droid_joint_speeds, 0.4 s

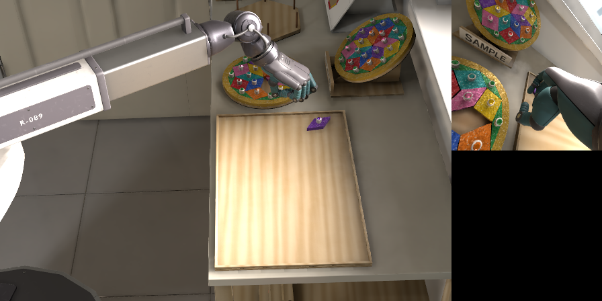R joints -42 91 213 -26 -64 47, 678 478 38, 0 0 -100, 100 1 0, 7, tips 18 29 104, 18 66 105, 6 36 86, -9 31 79, -18 32 70. Torso joints 511. Camera 874 -870 1154, -19 70 -68, 97 22 -4

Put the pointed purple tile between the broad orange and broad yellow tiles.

[0.30, -0.03, 0.034, 0.51, 0.32, -0.96, 0.93, 0.000, 0.000, 0.000, 0.000, 0.000, 0.000, 0.000, 0.000, 0.000, 0.000, 0.000, 0.000, 0.000, 0.000, 0.000, 0.000]
